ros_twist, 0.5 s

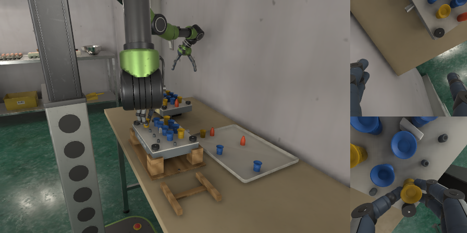R 191 16 126, -9 -7 -99, -81 -58 11, 13, tips 0 -15 144, 12 17 146, -12 14 145. L 646 449 241, 0 1 -100, -77 64 1, 126, tips 0 75 145, 12 -74 147, -12 -74 147. Base. Camera -156 -851 535, 45 80 -38, 87 -49 1

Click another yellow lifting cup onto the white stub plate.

right_twist: {linear: {x: 0.000, y: 0.001, z: 0.000}, angular: {x: 0.00, y: 0.00, z: 0.00}}
right_gripper: {position: 0.000}
right_thumb: {thumb_x: 0.000, thumb_y: 0.015, thumb_z: -0.016}
right_index: {index_x: 0.000, index_y: -0.008, index_z: -0.007}
right_middle: {middle_x: 0.000, middle_y: -0.010, middle_z: -0.007}
left_twist: {linear: {x: 0.000, y: -0.001, z: 0.000}, angular: {x: 0.00, y: 0.00, z: 0.00}}
left_gripper: {position: 0.126}
left_thumb: {thumb_x: 0.000, thumb_y: 0.000, thumb_z: 0.000}
left_index: {index_x: 0.000, index_y: 0.000, index_z: 0.000}
left_middle: {middle_x: 0.000, middle_y: 0.000, middle_z: 0.000}
cmd_vel: {linear: {x: 0.000, y: 0.000}, angular: {z: 0.000}}
